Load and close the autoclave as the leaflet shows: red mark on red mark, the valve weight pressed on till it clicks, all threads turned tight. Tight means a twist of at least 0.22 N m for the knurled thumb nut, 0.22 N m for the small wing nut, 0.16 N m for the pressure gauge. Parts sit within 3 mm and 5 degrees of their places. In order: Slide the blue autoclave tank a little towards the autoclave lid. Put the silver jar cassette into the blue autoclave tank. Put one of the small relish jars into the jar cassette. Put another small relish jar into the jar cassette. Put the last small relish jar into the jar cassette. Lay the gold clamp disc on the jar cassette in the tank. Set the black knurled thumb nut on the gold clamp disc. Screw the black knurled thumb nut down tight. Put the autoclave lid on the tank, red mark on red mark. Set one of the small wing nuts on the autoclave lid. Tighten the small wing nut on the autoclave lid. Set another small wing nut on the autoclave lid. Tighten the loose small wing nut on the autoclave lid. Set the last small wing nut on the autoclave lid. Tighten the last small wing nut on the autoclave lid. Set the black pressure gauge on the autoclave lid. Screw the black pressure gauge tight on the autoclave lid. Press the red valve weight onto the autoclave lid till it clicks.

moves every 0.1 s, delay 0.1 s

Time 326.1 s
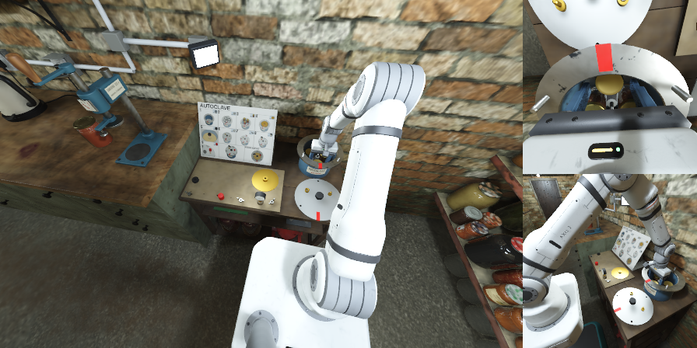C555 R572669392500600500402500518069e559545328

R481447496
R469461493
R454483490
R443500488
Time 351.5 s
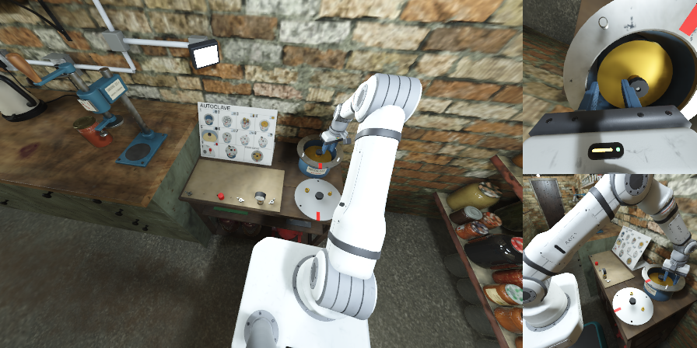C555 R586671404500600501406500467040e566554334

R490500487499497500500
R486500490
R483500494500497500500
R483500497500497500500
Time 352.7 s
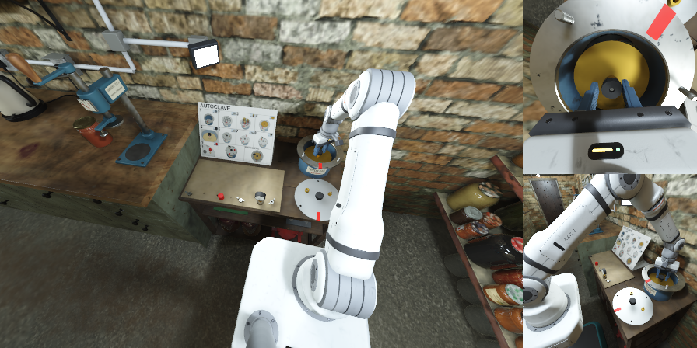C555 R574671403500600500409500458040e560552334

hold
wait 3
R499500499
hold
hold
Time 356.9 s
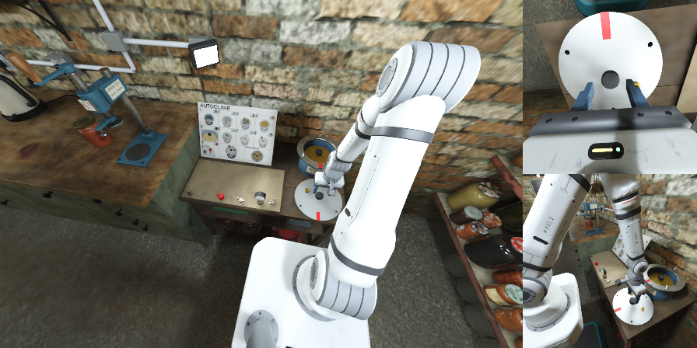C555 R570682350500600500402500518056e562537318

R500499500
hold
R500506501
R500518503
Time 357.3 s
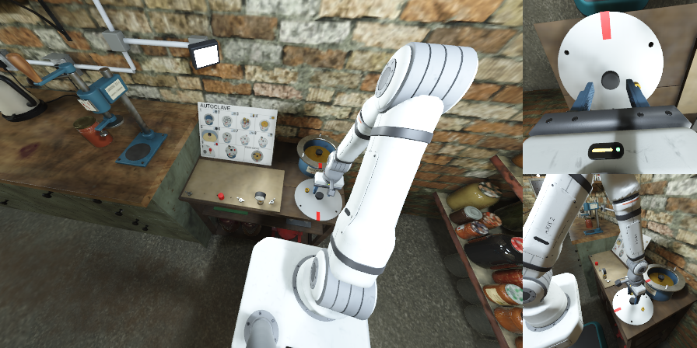C555 R570682350500600500402500518056e562537318

R500525503
R500525502
R499517500
R499509500
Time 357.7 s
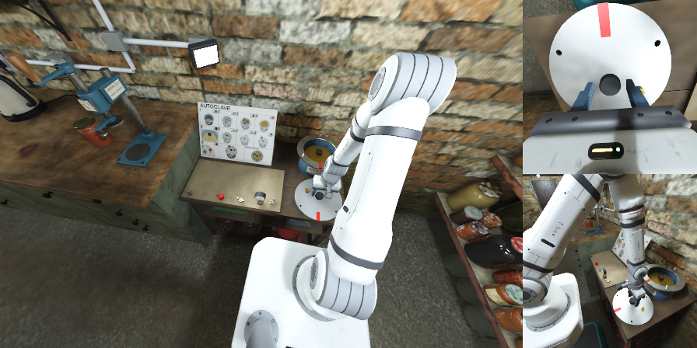C555 R570691351500600500402500518056e564544326

hold
hold
hold
R500500500500500500460
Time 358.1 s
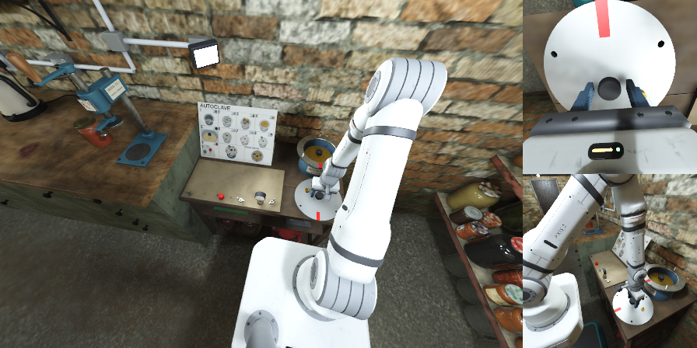C555 R570692351500600500402500518056e564545327

R500500500500500500460
R500500500500500500460
R500499500500500500460
R500499500500500500462
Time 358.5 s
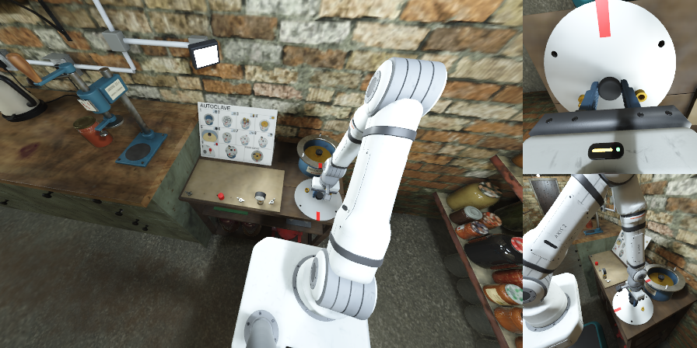C555 R570692351500600500402500518037e564545327

hold
R500495497
R500486492
R499470485
R498451479
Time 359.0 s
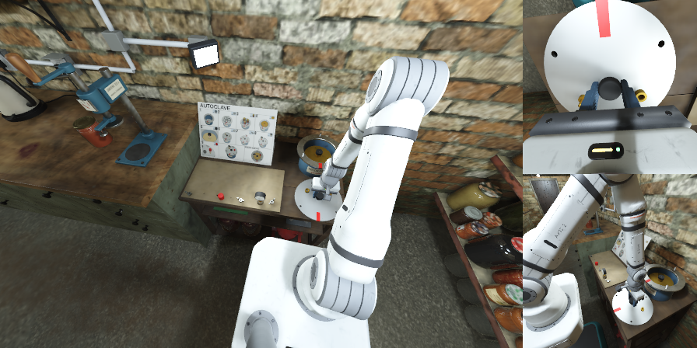C555 R570690349500600500402500518037e563540322

R498434480
R499426486
R500427495
R501436504
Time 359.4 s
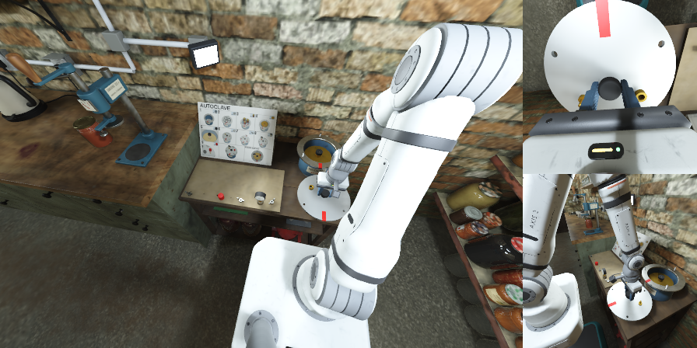C555 R569665342500600500402500518037e556523298

R502448520
R504462541
R505477560
R506489571
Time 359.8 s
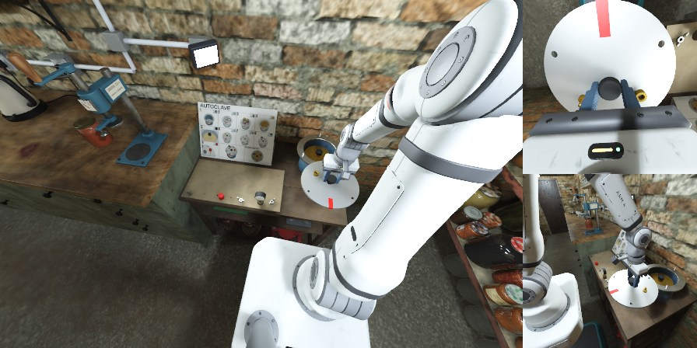C555 R570648349500600499402500518037e554520291

R506496573
R506497573
R506498572
R506500570
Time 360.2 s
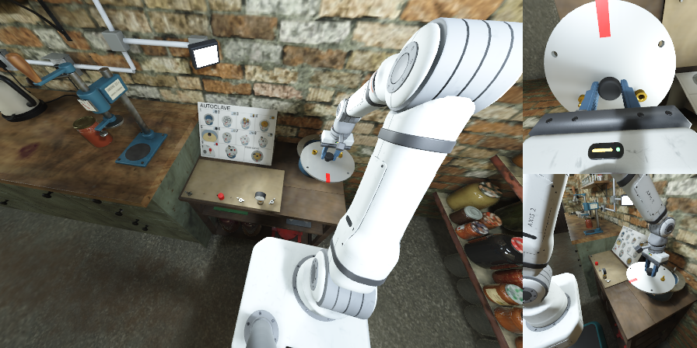C555 R572646381500600499402500518037e557532313

R505503559
R503506542
R501505523
R501501509
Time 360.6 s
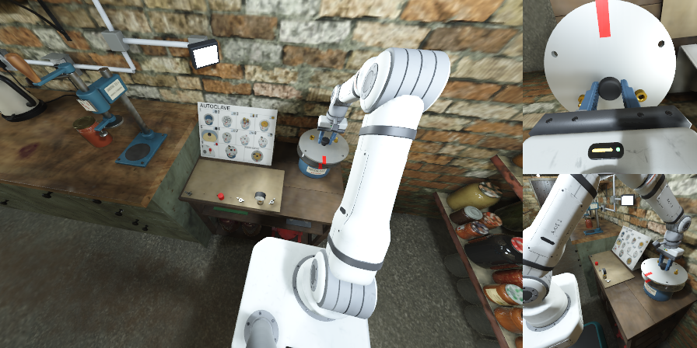C555 R574649400500600499402500518037e558541323

hold
hold
hold
hold
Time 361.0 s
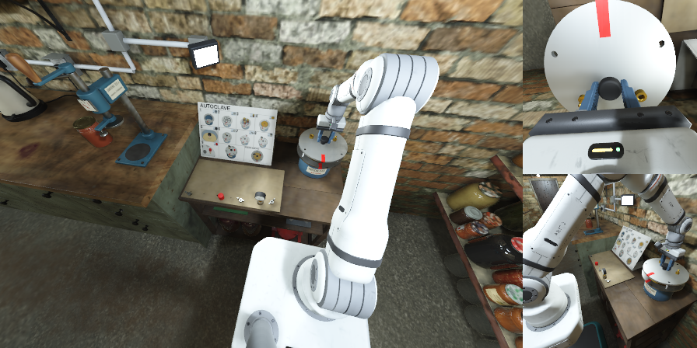C555 R574650403500600500402500518037e558543326

hold
R500495499
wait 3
R499502499500499500500
R499508499
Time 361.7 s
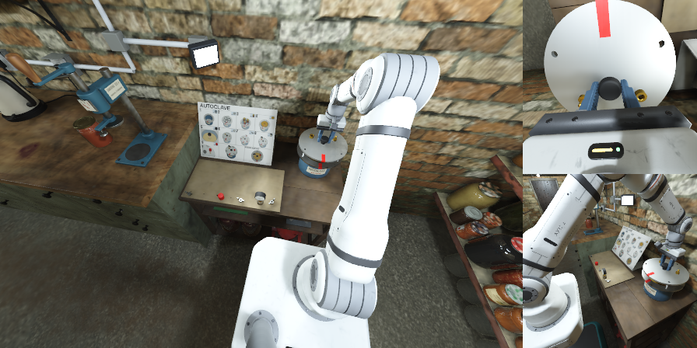C555 R574650403500600500402500518037e559543326

R499512498
R499510499
R499509499
R500509499
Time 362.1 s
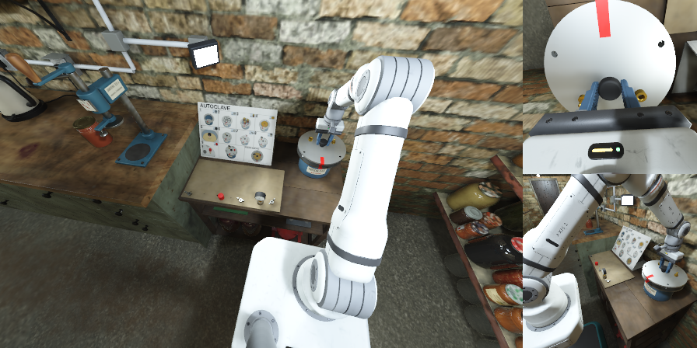C555 R574655403500600500401500517037e559545328

R500509499
R500508499
hold
R500499499
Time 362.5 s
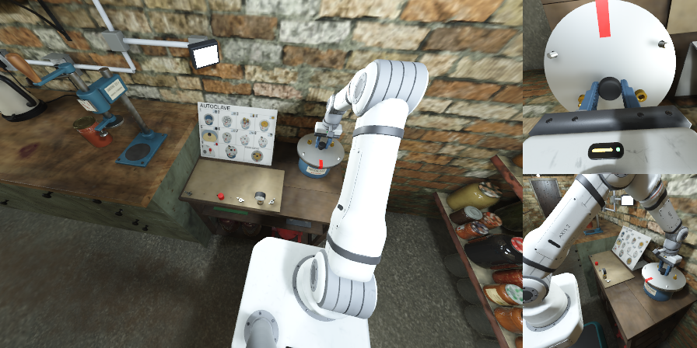C555 R574660403500600500401500517037e559547330

hold
hold
R500500500500500500516
R500498500
R500492500
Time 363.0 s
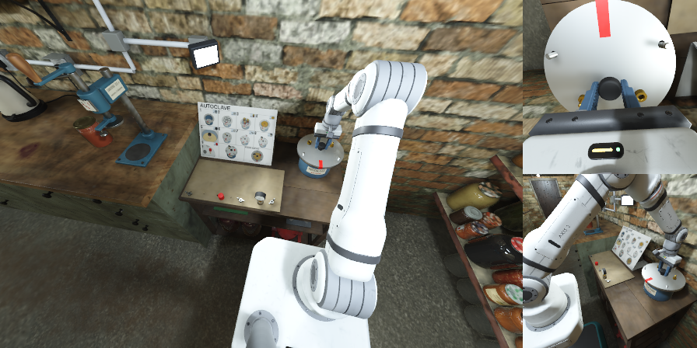C555 R574660403500600500401500517041e559547330

R499486499
R492480495
R482478489
R464485480
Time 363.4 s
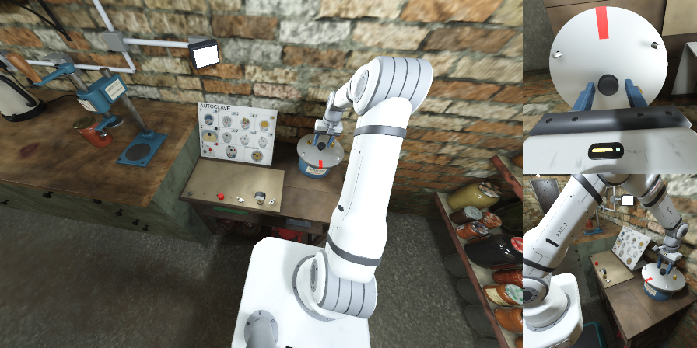C555 R572654402500600500401500517053e558544328

R450496471
R440505466
R437509464500497500500
R436511463500486501500
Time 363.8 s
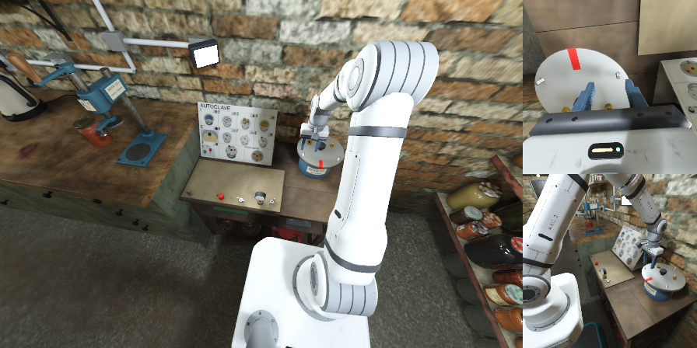C555 R549654389501600500401501516053e546535319

R436512464500474501500
R437511464500463501500
R438511465500456500500
R439511465499453500500
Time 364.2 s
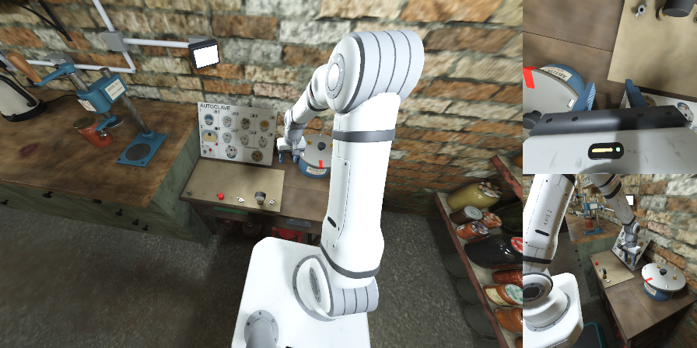C555 R524658374500600501404500471053e535531313

R439512466499452500500
R439514465500454501500
R438517464500458501500
R439521465500469501500
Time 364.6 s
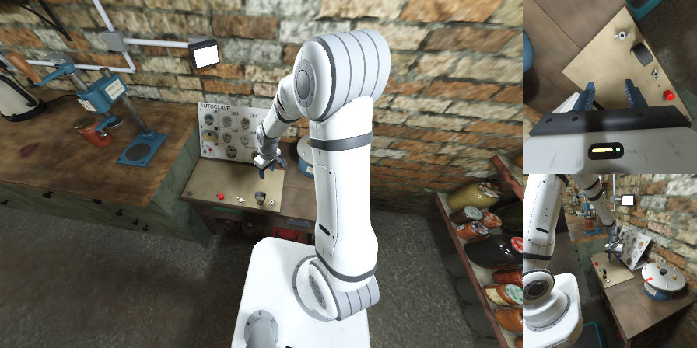C555 R500664360500600501440501420053e522531309

R440526467499480500500
R447535470499490500500
R455540475
R471538484500500501500
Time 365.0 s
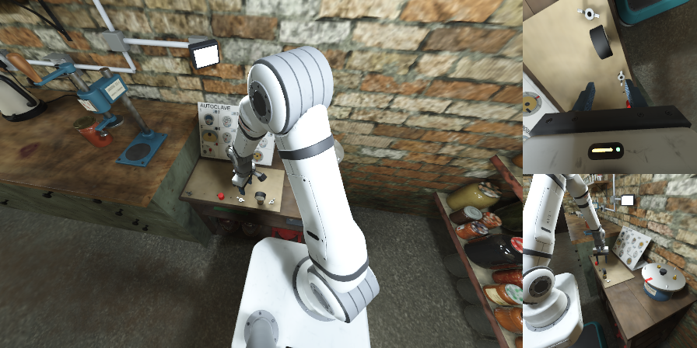C555 R479677348501600500456500410053e506538310

R485531492
R495518498
R499507500
hold
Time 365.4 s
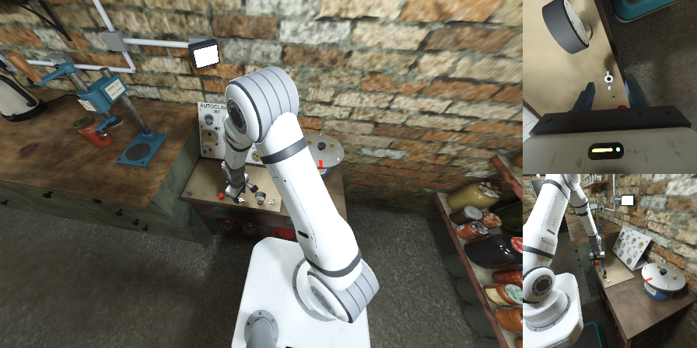C555 R474685346500600500456500410053e500544313

hold
hold
hold
R500500501
hold
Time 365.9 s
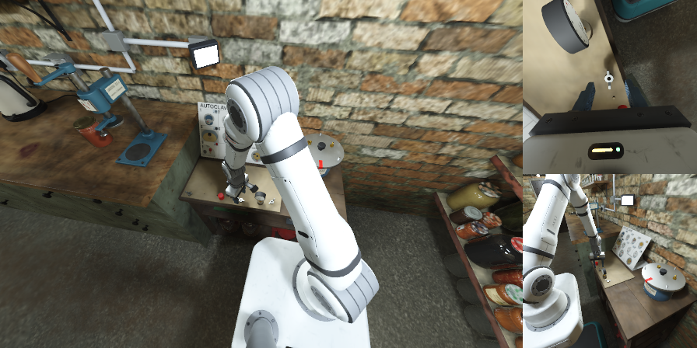C555 R475685346500600500456500410053e500544314

hold
hold
R500510501500500500481
R501520501
R501524501
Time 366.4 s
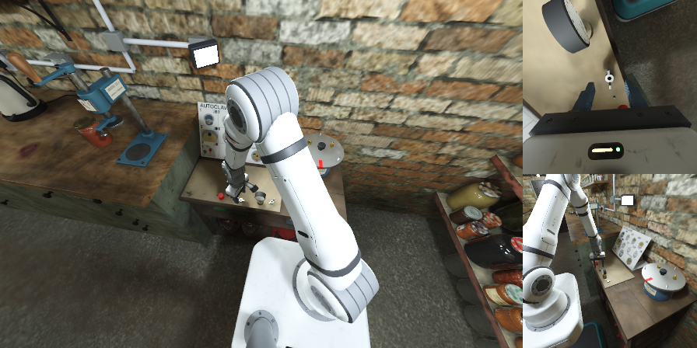C555 R474688346500600500456500410048e499546316

R500519500
R500510500
R500504500
hold
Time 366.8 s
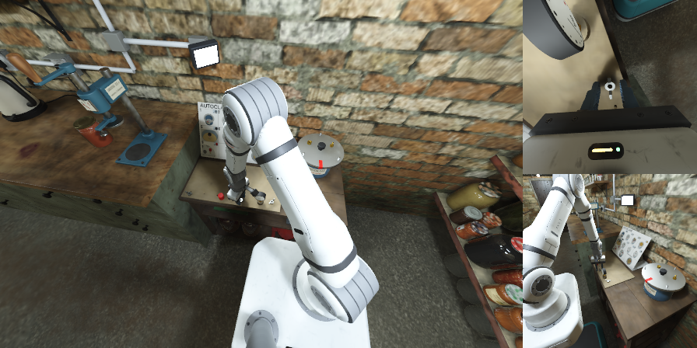C555 R475694346500600500456500410034e497550318

hold
R500500500500500500466
hold
hold
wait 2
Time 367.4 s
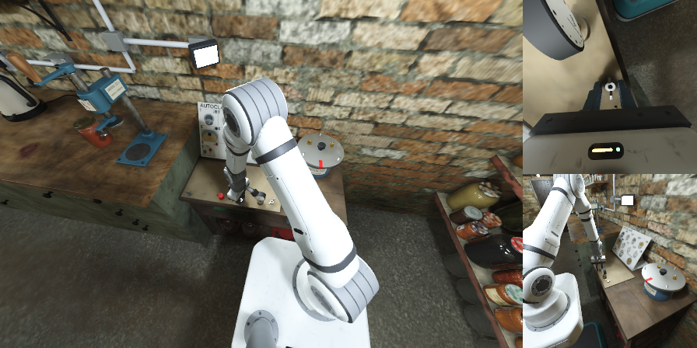C555 R475694346500600500456500410020e497550318

hold
hold
hold
R500494500
R500485500500501500500
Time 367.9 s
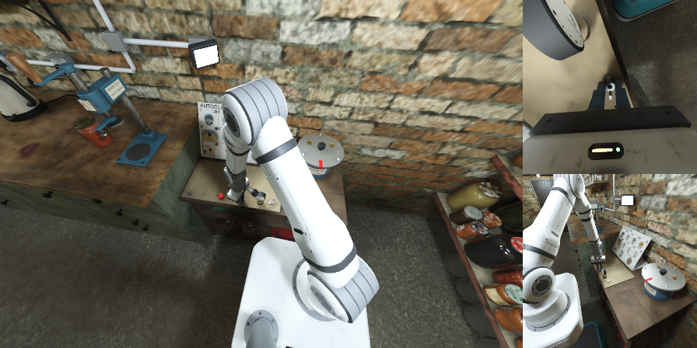C555 R475694346500600500456500410017e497550318

R505470503500503500500
R513456507500507500500
R524448514500512500500
R535449521500516500500
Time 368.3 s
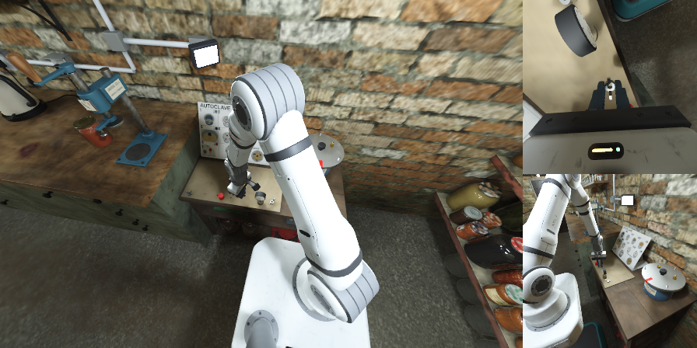C555 R479678349500600500448500415017e506539312

R545457527500518500500
R553465531500520499500
R557472533500521499500
R558477535500522499500
